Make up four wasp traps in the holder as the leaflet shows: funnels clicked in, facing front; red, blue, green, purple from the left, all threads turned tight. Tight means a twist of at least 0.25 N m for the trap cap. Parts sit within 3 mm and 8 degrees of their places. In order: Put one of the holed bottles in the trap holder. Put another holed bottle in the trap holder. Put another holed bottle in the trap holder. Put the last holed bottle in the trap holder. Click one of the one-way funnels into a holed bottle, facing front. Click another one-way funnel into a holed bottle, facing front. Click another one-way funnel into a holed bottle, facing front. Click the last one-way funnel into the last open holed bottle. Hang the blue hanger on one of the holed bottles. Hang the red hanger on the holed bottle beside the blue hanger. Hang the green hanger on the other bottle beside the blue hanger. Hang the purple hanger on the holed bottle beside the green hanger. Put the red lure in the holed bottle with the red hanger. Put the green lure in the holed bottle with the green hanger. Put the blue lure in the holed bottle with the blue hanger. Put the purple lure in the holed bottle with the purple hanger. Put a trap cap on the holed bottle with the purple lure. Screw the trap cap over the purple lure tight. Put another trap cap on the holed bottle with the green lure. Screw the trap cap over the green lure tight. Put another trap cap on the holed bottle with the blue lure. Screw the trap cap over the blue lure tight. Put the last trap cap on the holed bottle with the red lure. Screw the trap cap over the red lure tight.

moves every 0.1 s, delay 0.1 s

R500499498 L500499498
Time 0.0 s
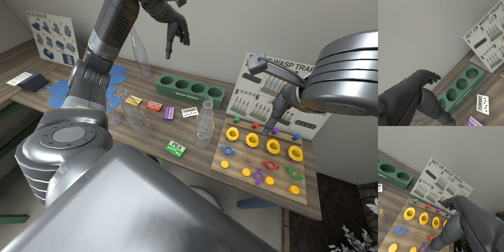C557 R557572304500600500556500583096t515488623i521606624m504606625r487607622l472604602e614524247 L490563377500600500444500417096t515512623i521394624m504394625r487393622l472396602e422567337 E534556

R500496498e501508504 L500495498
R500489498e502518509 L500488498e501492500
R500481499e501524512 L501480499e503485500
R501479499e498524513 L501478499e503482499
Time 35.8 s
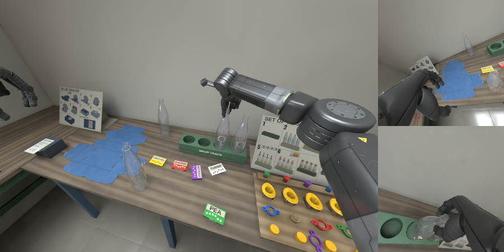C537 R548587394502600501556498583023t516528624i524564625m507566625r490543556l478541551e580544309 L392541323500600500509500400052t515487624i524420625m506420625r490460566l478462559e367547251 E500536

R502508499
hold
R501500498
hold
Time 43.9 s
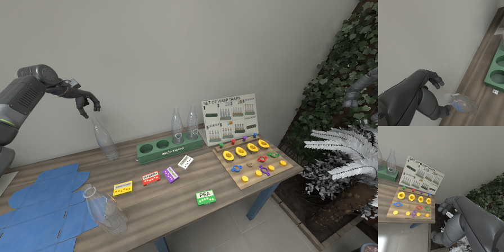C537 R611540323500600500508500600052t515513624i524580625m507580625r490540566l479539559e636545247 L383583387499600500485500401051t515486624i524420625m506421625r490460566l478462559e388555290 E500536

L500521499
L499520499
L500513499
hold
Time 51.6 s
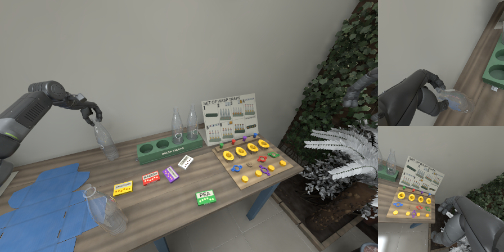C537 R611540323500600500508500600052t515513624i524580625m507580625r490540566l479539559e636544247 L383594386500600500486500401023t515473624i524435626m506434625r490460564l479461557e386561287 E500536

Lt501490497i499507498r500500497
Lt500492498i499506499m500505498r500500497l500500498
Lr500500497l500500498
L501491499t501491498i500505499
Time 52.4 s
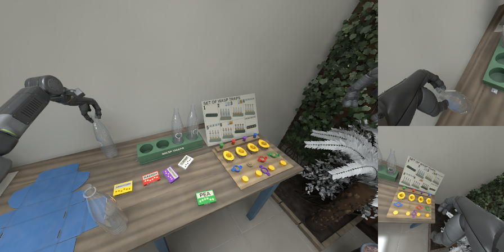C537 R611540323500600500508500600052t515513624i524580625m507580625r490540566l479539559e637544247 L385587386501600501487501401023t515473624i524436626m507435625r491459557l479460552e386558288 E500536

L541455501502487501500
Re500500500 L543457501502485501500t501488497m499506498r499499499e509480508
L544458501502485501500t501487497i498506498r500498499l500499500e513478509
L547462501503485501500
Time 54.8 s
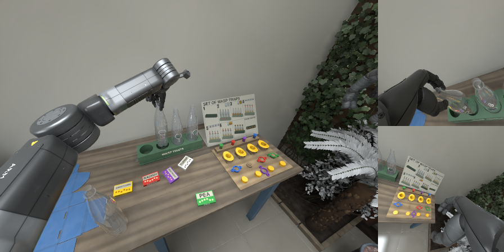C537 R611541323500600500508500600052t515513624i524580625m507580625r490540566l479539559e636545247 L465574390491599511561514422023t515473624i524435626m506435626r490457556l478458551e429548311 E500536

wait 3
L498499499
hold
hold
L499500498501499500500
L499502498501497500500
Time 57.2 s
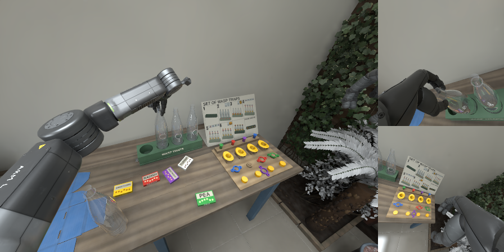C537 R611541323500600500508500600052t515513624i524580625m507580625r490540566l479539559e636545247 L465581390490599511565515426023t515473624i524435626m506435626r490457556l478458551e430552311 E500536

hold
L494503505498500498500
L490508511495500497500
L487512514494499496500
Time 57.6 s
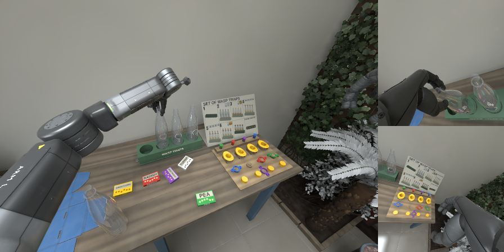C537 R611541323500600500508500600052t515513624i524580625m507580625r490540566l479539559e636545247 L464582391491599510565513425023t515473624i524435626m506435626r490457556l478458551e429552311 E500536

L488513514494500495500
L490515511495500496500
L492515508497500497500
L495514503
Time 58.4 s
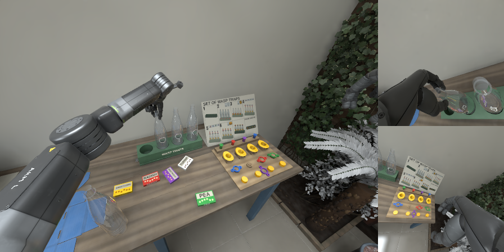C537 R611541323500600500508500600052t515513624i524580625m507580625r490540566l479539559e636545247 L459592397498600501566502425023t515473624i524435626m506435626r490457556l478458551e433556312 E500536

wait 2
Lt500495499i500503499m500502499
Lt500499500i500501500m500501500
Lt500501500i500499500m500499500
Lt500502500i500498500m500498500
Lt500502500i500497500m500497500
Lt500503500i500497500m500497500
Lt500507500i500491500m500492500r500501504l501502502
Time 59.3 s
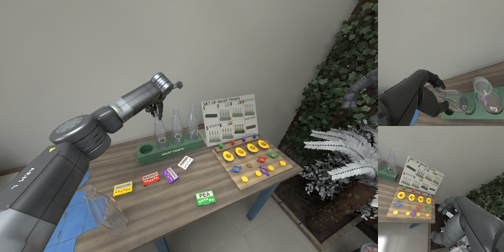C537 R611541323500600500508500600052t515513624i524580625m507580625r490540566l479539559e636545247 L459592397498600501566502425028t515476624i524432626m506432626r490457556l478458551e433556312 E500536

Lt500512500i500488500m500488500l501503503
Lt500509500r500502507l500502505
hold
Lr500499503l500501503
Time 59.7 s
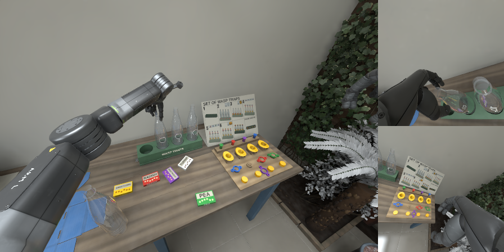C537 R611541323500600500508500600052t515513624i524580625m507580625r490540566l479539559e636545247 L459592397498600501566502425051t514486624i524420626m506421626r490459562l478461555e433556312 E500536

L499499499r500500502l501500502
Lr500500502l501500502
hold
L499493499r500501501l500500501
L499483499r500501501l500500501
Re499500500 L499472497500501500500t501499500i500501500m500501500e503482500
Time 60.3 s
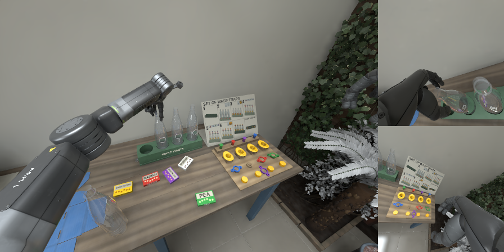C537 R611541323500600500508500600052t515513624i524580625m507580625r490540566l479539559e636545247 L459592397498600501566502425052t514487624i524420626m506420626r490459565l479461559e433556312 E500536

L500468494500502500500
L500469486500506500500
L501472474500512500500t500499500
L500477463499517500500
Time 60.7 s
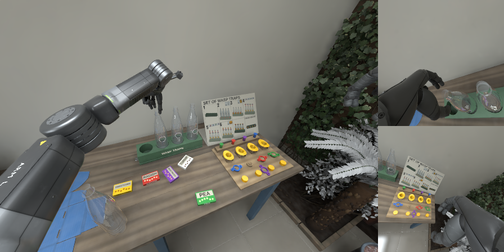C537 R611540322500600500508500600052t515513624i524580625m507580625r490540566l479539559e636544247 L460580395498600501564502423051t515486624i524421626m506421626r490460566l479461559e431549311 E500536

L500481458499520500500
L501485456499520499500
L502489455500520499500e461502485
L503493455500520499500e465502485
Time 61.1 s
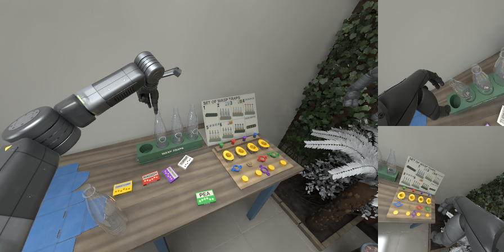C537 R611540322500600500508500600052t515513624i524580625m507580625r490540566l479539559e636544247 L460572381498600501544502410050t515486624i524421626m506421626r490460566l479461559e416549307 E500536

L503497455499521500500
L503501455499521500500
L503504455499521500500
L502508455499520499500
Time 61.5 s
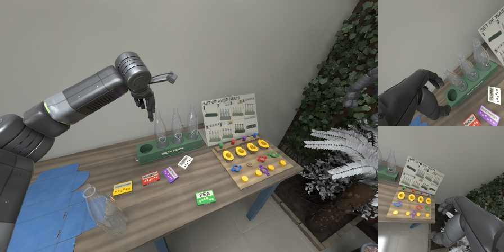C537 R611540323500600500508500600052t515513624i524580625m507580625r490540566l479539559e636544247 L462571364498600502519502402050t515486624i524421626m506421626r490460566l479461559e403551301 E500536

L502511456499520499500
L502514457499520500500
L502515457499521500500e476509480
L502512466499517500500
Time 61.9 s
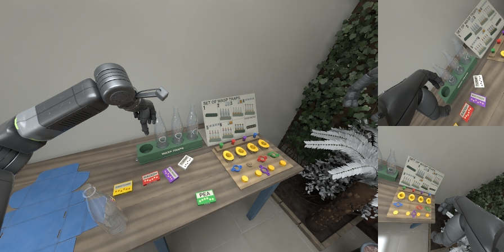C537 R611540323500600500508500600052t515513624i524580625m507580625r490540566l479539559e636544247 L463575348499600502492501400050t515486624i524421626m506421626r490460566l479461559e393555295 E500536

L500507480
L500502494
hold
hold
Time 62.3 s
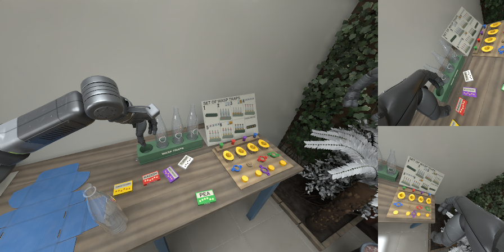C537 R611540323500600500508500600052t515513624i524580625m507580625r490540566l479539559e636544247 L464578339499600501478501403050t515486624i524421626m506421626r490460566l479461559e388557290 E500536

L499499500
B500500501
B499503511
B498507528
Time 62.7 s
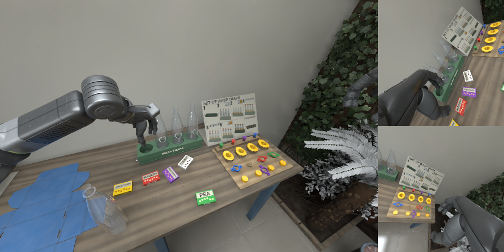C537 R611540323500600500508500600052t515513624i524580625m507580625r490540566l479539559e636544247 L464578339499600501478500403050t515486624i524421626m506421626r490460566l479461559e388557290 E500536

B497511546
B495514557
B495516561
B495515556
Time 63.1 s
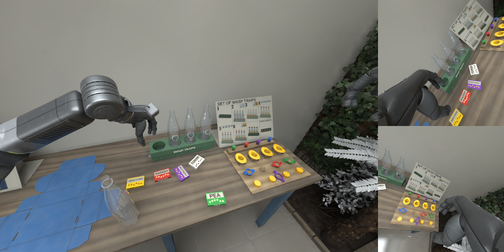C537 R610540323500600500508500600052t515513624i524580625m507580625r490540566l479539559e635544247 L464578339499600501478500402050t515486624i524421626m506421626r490460566l479461559e387557290 E500536

B497511544
B498506525
hold
hold
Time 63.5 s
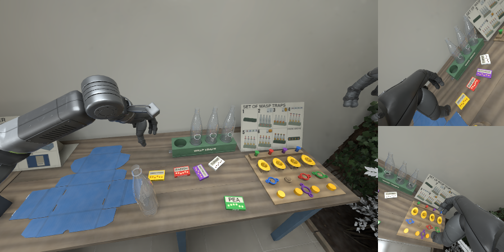C537 R611540323500600500508500600052t515513624i524580625m507580625r490540566l479539559e638544247 L465578339499600501478501402050t515486624i524421626m506421626r490460566l479461559e390557291 E500536

hold
hold
hold
hold
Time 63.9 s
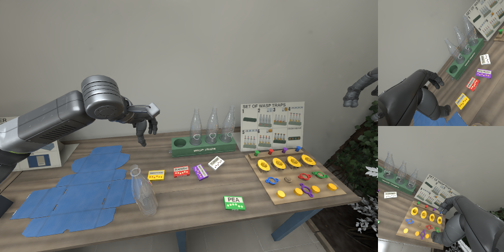C537 R611540323500600500508500600052t515513624i524580625m507580625r490540566l479539559e635544247 L464578339499600501478500402050t515486624i524421626m506421626r490460566l479461559e388557290 E500536

L496494493500507500500
L496488487500514500500
L495484483500519500500
L494485483500520499500
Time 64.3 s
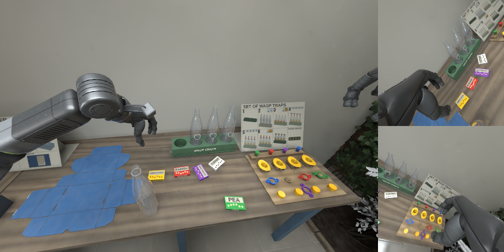C537 R611540323500600500508500600052t515513624i524580625m507580625r490540566l479539559e636544247 L464576337498600501470500405050t515486624i524421626m506421626r490460566l479461559e387556289 E500536

L493487482499520499500
L493489482499520499500
L493492481500520500500
L493496480500520500500
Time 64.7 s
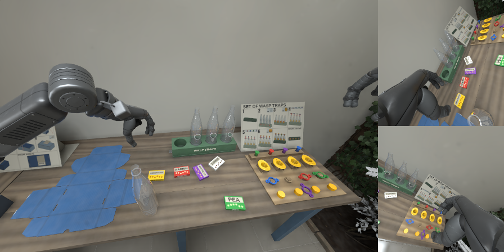C537 R611540323500600500508500600052t515513624i524580625m507580625r490540566l479539559e636544247 L462571330499600501446500416050t515486624i524421626m506421626r490460566l479461559e382556284 E500536

L493501480499520500500
L493505480499519499500
L493509481499519499500
L493511482499520499500
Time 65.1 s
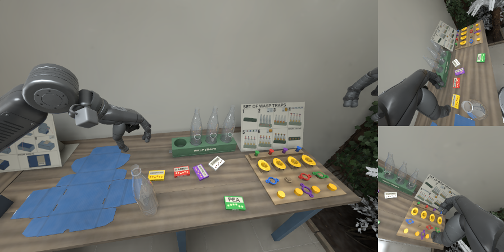C537 R611540323500600500508500600052t515513624i524580625m507580625r490540566l479539559e636544247 L459571323500600501426500432050t515486624i524421626m506421626r490460566l479461559e378558278 E500536

L494513483499520500500
L494513484500519500500
L496510488500514500500
L497507492500510500500
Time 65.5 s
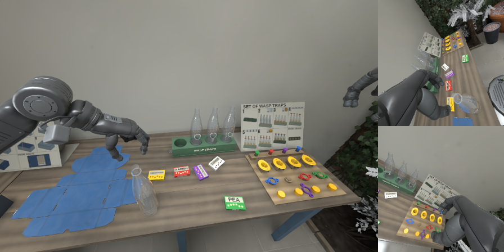C537 R611540323500600500508500600052t515513624i524580625m507580625r490540566l479539559e636544247 L458576316500600500412500453050t515486624i524421626m506421626r490460566l479461559e375561273 E500536

hold
hold
hold
hold
hold
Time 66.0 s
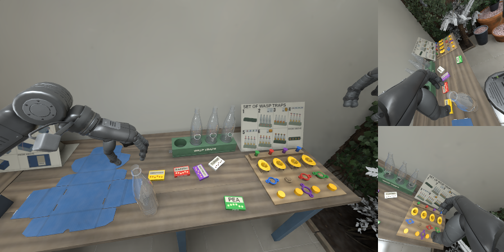C537 R611540323500600500508500600052t515513624i524580625m507580625r490540566l479539559e636544247 L457578314500600500408500461050t515486624i524421626m506421626r490460566l479461559e374562271 E500536

hold
hold
L500500500
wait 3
L502514497e497503495
L505527494e495506491
L504532494499501500500
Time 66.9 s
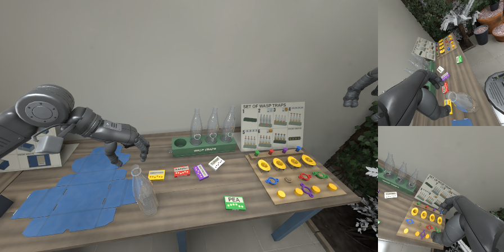C537 R611540323500600500508500600052t515513624i524580625m507580625r490540566l479539559e636544247 L458581314500600500408500461050t515486624i524421626m506421626r490460566l479461559e374562271 E500536

L501526497
L499522500
L499520500
L500513500
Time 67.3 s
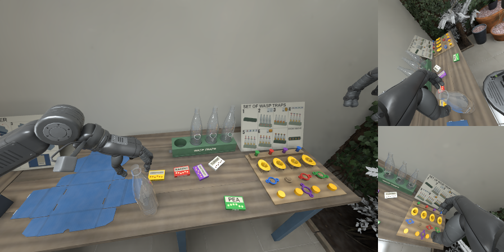C537 R611540323500600500508500600052t515513624i524580625m507580625r490540566l479539559e636544247 L459591313500600499408500462050t515486624i524421626m506421626r490460566l479461559e372565268 E500536

hold
hold
Lt500497500i500503500m500503500
L499500500t500492500i500509500m500509500
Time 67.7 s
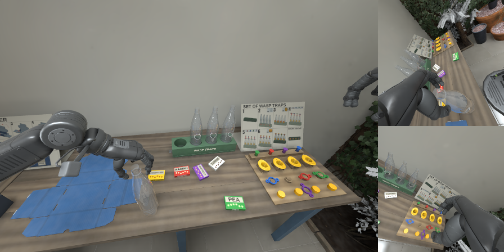C537 R611540323500600500508500600052t515513624i524580625m507580625r490540566l479539559e636544247 L459594313500600499407500462050t515486624i524421626m506421626r490460566l479461559e372567267 E500536

Lt500488500i500513500m500513500
Lt500489500i500507500m500511500
Lt500495500i500507500
Lt499500500
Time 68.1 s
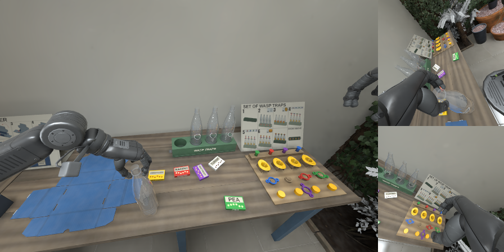C537 R611540323500600500508500600052t515513624i524580625m507580625r490540566l479539559e636544247 L459594313500600499407500462027t515475625i524432626m506433626r490460566l479461559e372567267 E500536

Lt500497499i499504499m500503499r500500499
Lt501492498i499504498m500504498r500500497l500499498
Lt501490498l501500497
Lt501492498r500500497l501499497
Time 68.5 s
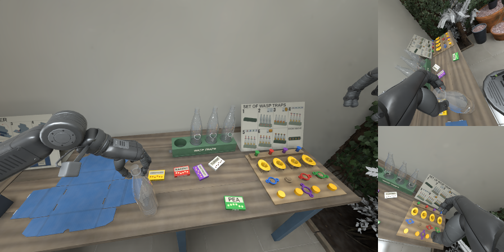C537 R611540323500600500508500600052t515513624i524580625m507580625r490540566l479539559e636544247 L459594313500600499407500462024t515474624i524436625m506435625r490460564l479461558e372567267 E500536

Lt500491498i500505499m500505498r500500497l501499497
Lt500492498r500500497
Lr500500497l500500498
Lr500500497l500500498
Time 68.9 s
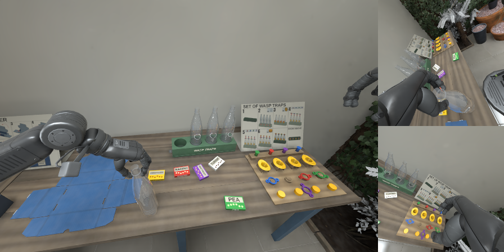C537 R611540323500600500508500600052t515513624i524580625m507580625r490540566l479539559e636544247 L459594313500600499407500462023t515473624i524436625m506435625r490460561l479460555e372567267 E500536

L500492501501499500500
L501478503501498500500i499504499r500499498l500499498
L504467511501494499500
L508463524501489499500
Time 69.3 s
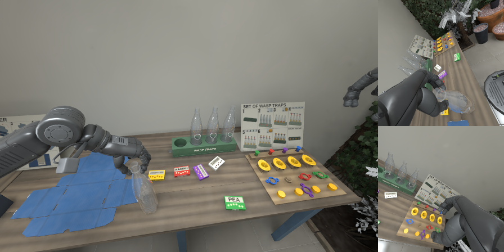C537 R611540323500600500508500600052t515513624i524580625m507580625r490540566l479539559e636544247 L459589314500600500408500460023t515473624i524436625m506435625r491459558l479459552e372566268 E500536

L512463536502484499500r499499499l500499499
L514464542502481499500
L515467544502480498500
L515470545503480498500t501490498i499505499m500505499r500499499e526483532
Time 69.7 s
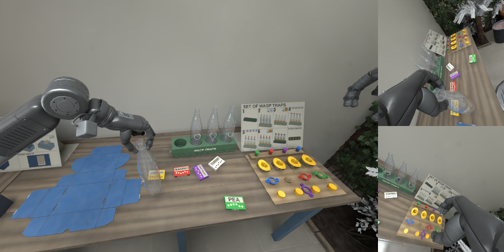C537 R611540323500600500508500600052t515513624i524580625m507580625r490540566l479539559e636544247 L463575327501600502418502442022t515473624i524436625m506435625r490458557l478458551e379562279 E500536

L515474546503480498500t501489497m500506498e526482529
L515480547503480499500t501488497i499506499r500499499
L516487549503480499500t501487497m500507498
L517494552503480499500i499507498
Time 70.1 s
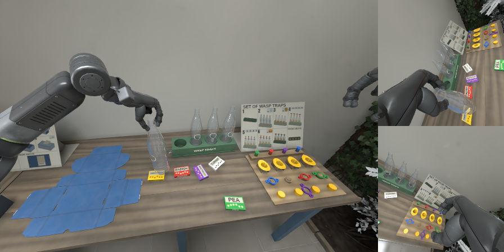C537 R611540323500600500508500600052t515513624i524580625m507580625r490540566l479539559e636544247 L470567345502600506436506423022t515473624i524436626m506435625r490458556l478458551e389556291 E500536

L518499553503480498500
L517503553503480498500
L517507552503480498500
L517511552503480499500t500489497i499505498r500499500
